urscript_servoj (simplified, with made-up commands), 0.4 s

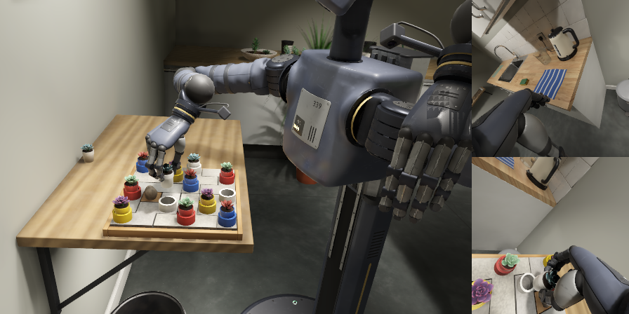R joints 72 47 -73 135 50 -80 52, 446 -93 984, 9 -4 -99, 85 52 6, 29, tips 15 22 125, 24 67 125, 6 66 126, -10 42 59, -22 40 53. L joints 96 108 -31 141 107 -114 61, 231 399 1190, 0 0 -100, -87 -50 0, 96, tips 15 12 123, 21 -106 124, 4 -106 125, -13 -107 122, -28 -104 102. Torso joints 681. Camera 591 691 1410, -35 -83 -43, -93 36 6
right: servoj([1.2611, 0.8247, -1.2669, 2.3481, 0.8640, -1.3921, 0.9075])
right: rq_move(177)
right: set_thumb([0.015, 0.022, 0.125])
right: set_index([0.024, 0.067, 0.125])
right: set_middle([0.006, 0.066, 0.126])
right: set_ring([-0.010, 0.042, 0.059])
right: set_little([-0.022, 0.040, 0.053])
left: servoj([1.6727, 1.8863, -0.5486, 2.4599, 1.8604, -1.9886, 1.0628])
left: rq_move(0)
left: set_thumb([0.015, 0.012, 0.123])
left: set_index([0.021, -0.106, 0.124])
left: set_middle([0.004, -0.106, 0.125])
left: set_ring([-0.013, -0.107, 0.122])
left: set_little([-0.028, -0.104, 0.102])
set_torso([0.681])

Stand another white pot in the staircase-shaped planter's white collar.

right: servoj([1.2151, 0.7851, -1.3128, 2.3349, 0.7736, -1.3802, 0.9390])
right: rq_move(216)
right: set_thumb([0.015, 0.030, 0.123])
right: set_index([0.023, 0.064, 0.125])
right: set_middle([0.006, 0.062, 0.125])
right: set_little([-0.021, 0.040, 0.054])
left: servoj([1.6758, 1.8930, -0.5562, 2.4607, 1.8587, -1.9823, 1.0580])
